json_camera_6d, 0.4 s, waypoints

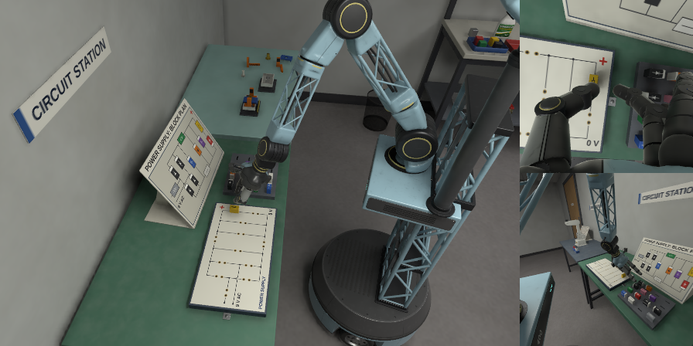R -84 83 1410, -46 58 67, 3 -74 67, 21, tips 0 -23 175, 30 112 167, 0 21 177, -30 107 171. Camera 1127, 2 -72 -70
{"arm": {"position": [-0.084, 0.083, 1.410], "rotation": [-0.886, -0.332, -0.324, 0.033, -0.741, 0.671], "gripper": 0.021, "thumb": [0.000, -0.023, 0.175], "index": [0.030, 0.112, 0.167], "middle": [0.000, 0.021, 0.177], "ring": [-0.030, 0.107, 0.171]}}

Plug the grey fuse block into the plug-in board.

{"arm": {"position": [-0.059, 0.047, 1.441], "rotation": [-0.846, -0.197, -0.495, -0.214, -0.725, 0.655], "gripper": 0.024, "thumb": [0.000, -0.024, 0.176], "index": [0.030, 0.123, 0.159], "middle": [0.000, 0.023, 0.178], "ring": [-0.030, 0.124, 0.157]}}
